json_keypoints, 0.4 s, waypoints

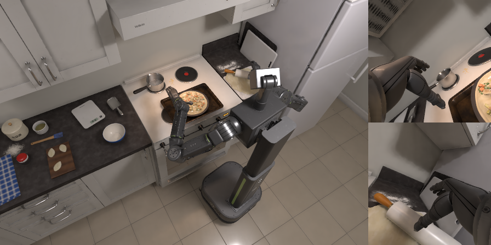R 468 -442 146, 61 -17 -77, 59 -55 59, 81, tips 13 -10 103, 18 89 104, 3 90 105, -11 90 102, -24 88 86. L 567 205 195, 60 -13 -79, -77 17 -62, 81, tips 13 10 103, 18 -89 104, 3 -89 105, -11 -90 102, -24 -88 86. Base. Camera -377 818 1465, 46 -35 -82, -60 -80 0
{"right": {"points": [395.0, -422.0, 239.0, 438.4, -414.4, 116.6, 497.9, -470.2, 175.5], "thumb": [12.5, -10.4, 103.3], "index": [17.7, 89.1, 104.2], "middle": [3.3, 89.7, 105.3], "ring": [-10.5, 90.0, 102.1], "little": [-23.6, 87.9, 85.7]}, "left": {"points": [494.5, 221.1, 289.3, 528.2, 213.5, 163.9, 605.5, 196.6, 226.1], "thumb": [12.7, 10.3, 103.3], "index": [17.7, -89.0, 104.3], "middle": [3.3, -89.5, 105.3], "ring": [-10.6, -90.1, 102.1], "little": [-23.6, -87.9, 85.7]}, "base": [0.0, 0.0, 0.000]}

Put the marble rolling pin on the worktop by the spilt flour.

{"right": {"points": [395.5, -422.1, 238.7, 438.8, -414.7, 116.2, 498.3, -470.3, 175.2], "thumb": [12.5, -10.3, 103.3], "index": [17.8, 89.0, 104.3], "middle": [3.3, 89.6, 105.3], "ring": [-10.6, 89.9, 102.2], "little": [-23.6, 87.9, 85.8]}, "left": {"points": [495.0, 221.1, 289.0, 528.7, 213.3, 163.5, 606.0, 196.5, 225.7]}, "base": [5.9, -61.5, 0.002]}
